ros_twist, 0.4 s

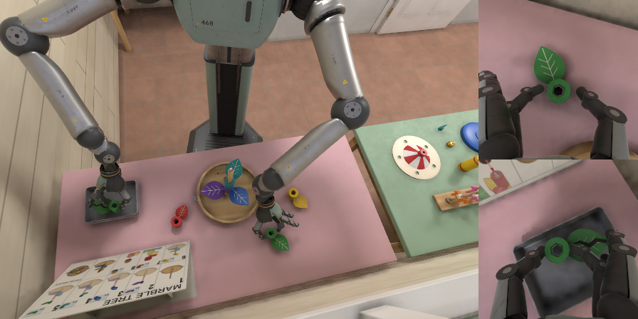R 601 -372 835, 53 -9 -84, -12 -99 3, 33, tips 0 -28 144, 23 80 145, 0 22 146, -23 80 145. L 652 225 818, 51 27 -82, 46 -89 -1, 52, tips 0 39 145, 23 -98 133, 0 -31 146, -23 -102 129. Base. Camera 798 49 1790, -41 3 -91, -7 100 7

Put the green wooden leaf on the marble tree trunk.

right_twist: {linear: {x: -0.002, y: 0.001, z: -0.047}, angular: {x: 0.00, y: 0.00, z: 0.00}}
right_gripper: {position: 0.018}
right_thumb: {thumb_x: 0.000, thumb_y: 0.000, thumb_z: 0.000}
right_index: {index_x: 0.000, index_y: 0.000, index_z: 0.000}
right_middle: {middle_x: 0.000, middle_y: 0.000, middle_z: 0.000}
right_ring: {ring_x: 0.000, ring_y: 0.000, ring_z: 0.000}
left_twist: {linear: {x: -0.001, y: 0.001, z: -0.015}, angular: {x: 0.00, y: 0.00, z: 0.00}}
left_gripper: {position: 0.021}
left_thumb: {thumb_x: 0.000, thumb_y: -0.026, thumb_z: 0.000}
left_index: {index_x: 0.000, index_y: 0.000, index_z: 0.000}
left_middle: {middle_x: 0.000, middle_y: 0.009, middle_z: 0.000}
left_ring: {ring_x: 0.000, ring_y: 0.000, ring_z: 0.000}
cmd_vel: {linear: {x: 0.000, y: 0.000}, angular: {z: 0.000}}
